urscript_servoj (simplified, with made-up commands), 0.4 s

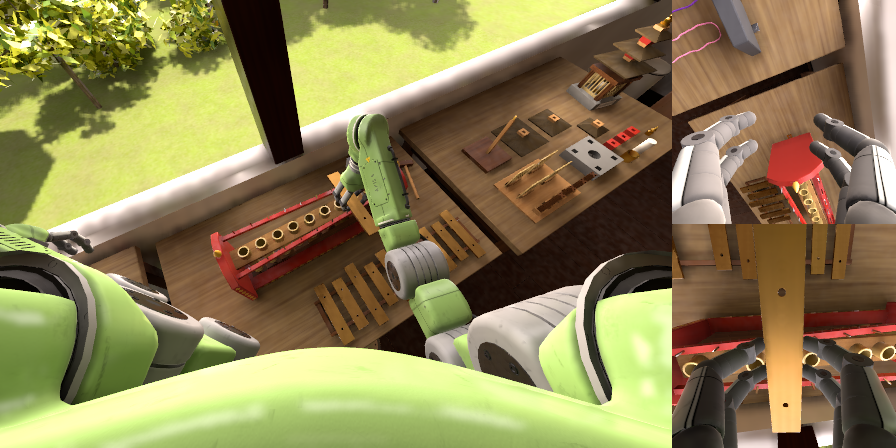R joints -16 -3 63 50 126 148 18, 503 -49 284, -6 8 -99, -50 86 10, 36, tips 18 -26 146, 18 26 146, -18 26 146, -18 -26 146. L joints 66 -7 89 36 107 163 -131, 260 600 386, 0 0 -100, 99 15 0, 64, tips 18 40 147, 18 -39 146, -18 -39 146, -18 40 146. Torso joints 816. Base. Head 0 63. Camera 97 2 922, 45 0 -89, 0 -100 0
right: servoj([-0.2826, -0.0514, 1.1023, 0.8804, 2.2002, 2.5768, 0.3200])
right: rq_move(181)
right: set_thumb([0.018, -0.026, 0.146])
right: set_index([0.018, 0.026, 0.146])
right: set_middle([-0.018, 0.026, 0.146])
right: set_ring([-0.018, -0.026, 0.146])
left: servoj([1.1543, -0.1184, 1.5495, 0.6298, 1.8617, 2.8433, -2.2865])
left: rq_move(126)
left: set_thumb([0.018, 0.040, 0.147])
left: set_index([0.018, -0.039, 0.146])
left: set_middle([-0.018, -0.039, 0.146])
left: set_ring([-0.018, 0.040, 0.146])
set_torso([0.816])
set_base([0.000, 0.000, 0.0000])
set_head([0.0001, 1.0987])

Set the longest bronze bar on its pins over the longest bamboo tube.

right: servoj([-0.4679, 0.1059, 0.9726, 0.8610, 2.2836, 2.5354, 0.5552])
right: rq_move(211)
right: set_thumb([0.018, -0.013, 0.142])
right: set_index([0.018, 0.006, 0.140])
right: set_middle([-0.018, 0.008, 0.140])
right: set_ring([-0.018, -0.006, 0.139])
left: servoj([1.1552, -0.1198, 1.5586, 0.6230, 1.8595, 2.8467, -2.2905])
left: rq_move(125)
left: set_thumb([0.018, 0.041, 0.147])
left: set_index([0.018, -0.040, 0.147])
left: set_middle([-0.018, -0.040, 0.147])
left: set_ring([-0.018, 0.040, 0.147])
set_torso([0.815])
set_base([0.000, 0.000, -0.0005])
